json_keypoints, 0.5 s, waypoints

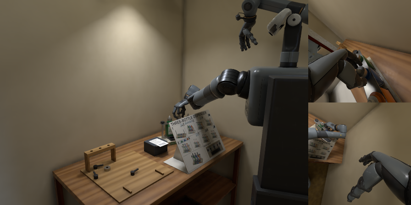R 389 117 690, -7 -39 -92, 89 39 -23, 96, tips 17 -13 122, 29 106 123, 6 107 125, -18 107 121. L 570 543 187, -1 1 -100, 62 -79 -1, 41, tips 17 -18 124, 26 -75 125, 6 -75 124, -13 -40 67. Base. Camera -967 267 653, 93 29 -23, 29 -96 -1
{"right": {"points": [397.0, 163.7, 800.3, 337.3, 93.9, 703.7, 440.6, 139.2, 676.7], "thumb": [16.8, -12.8, 121.9], "index": [29.1, 106.0, 123.5], "middle": [5.6, 107.0, 124.6], "ring": [-18.0, 106.8, 121.1]}, "left": {"points": [571.6, 542.0, 307.0, 589.2, 518.9, 186.7, 551.7, 566.7, 187.4], "thumb": [16.9, -18.1, 123.6], "index": [26.1, -75.2, 125.0], "middle": [5.6, -75.4, 124.4], "ring": [-13.1, -39.9, 66.6]}, "base": [0.0, 0.0, 0.000]}

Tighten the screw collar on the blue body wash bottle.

{"right": {"points": [395.0, 164.1, 800.8, 335.6, 94.5, 703.9, 439.1, 139.7, 677.4], "thumb": [16.8, -12.7, 121.9], "index": [29.1, 105.9, 123.5]}, "left": {"points": [570.7, 542.3, 307.9, 585.5, 522.8, 187.6, 553.6, 563.8, 188.3], "thumb": [16.9, -23.1, 123.6], "index": [25.1, -69.2, 125.0], "middle": [5.6, -70.4, 124.4], "ring": [-13.1, -39.9, 66.7]}, "base": [0.0, 0.0, 0.001]}
